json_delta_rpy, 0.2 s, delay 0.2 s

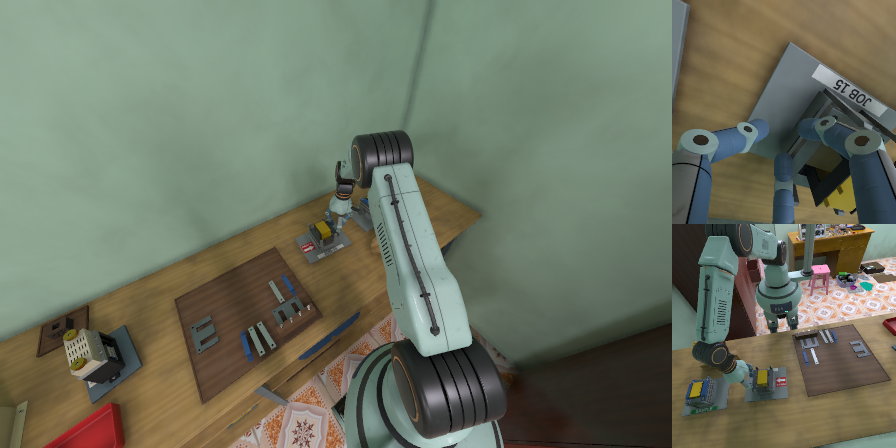R 553 -213 71, 1 14 -99, 7 99 14, 31, tips 0 -24 147, 20 11 147, -21 11 147. Base. Camera 34 164 768, 55 -39 -73, -58 -82 0

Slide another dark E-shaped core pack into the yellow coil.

{"arm": {"position": {"x": 0.5, "y": 3.6, "z": 1.0}}}
